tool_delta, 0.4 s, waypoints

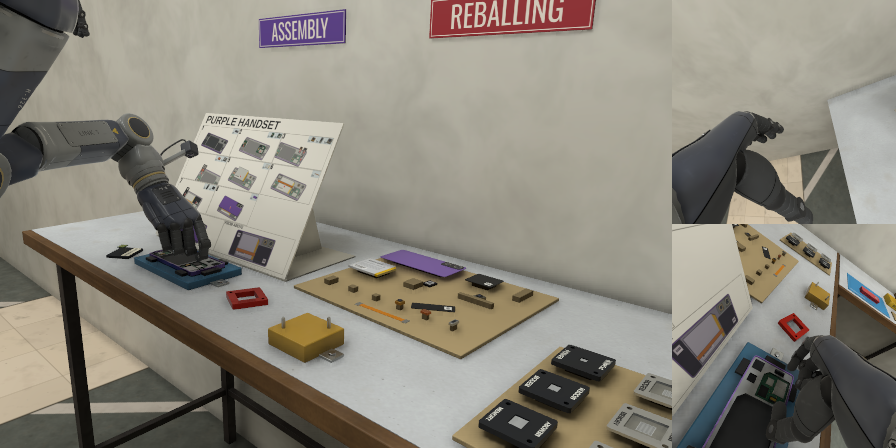R -251 300 895, 9 99 10, 71 1 -70, 27, tips 16 18 107, 16 77 107, 6 44 70, -10 42 61, -22 39 55. L -609 -111 1266, 0 100 0, -40 0 -92, 96, tips 15 12 123, 21 -106 124, 4 -106 125, -13 -107 122, -28 -104 102. Base. Camera 335, 0 25 97, 100 -1 0

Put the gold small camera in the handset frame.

R501500485500504500499t501500500i500499500m500500503r499500504l500500503 L499500500500500500500 B500500500
